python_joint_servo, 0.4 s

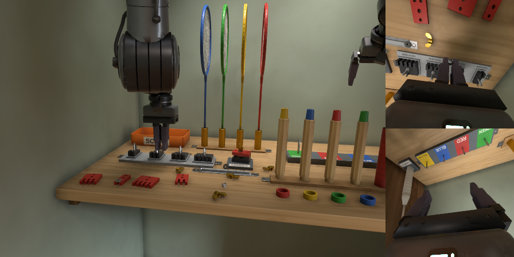R joints -2 18 0 123 -69 -79 88, 460 -256 268, 57 -8 -82, 16 99 2, 94. L joints -7 -2 18 96 -19 -89 1, 376 330 68, 0 0 -100, 0 100 0, 11. Torso joints 533. Base. Camera -450 80 318, 96 18 -22, 19 -98 1
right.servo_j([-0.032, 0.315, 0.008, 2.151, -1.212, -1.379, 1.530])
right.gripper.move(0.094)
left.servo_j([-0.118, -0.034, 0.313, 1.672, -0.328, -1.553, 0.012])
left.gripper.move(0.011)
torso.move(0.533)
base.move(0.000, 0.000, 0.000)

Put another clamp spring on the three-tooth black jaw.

right.servo_j([-0.034, 0.313, 0.011, 2.151, -1.214, -1.379, 1.529])
left.servo_j([0.069, 0.031, 0.333, 1.473, -0.319, -1.550, -0.018])
left.gripper.move(0.000)
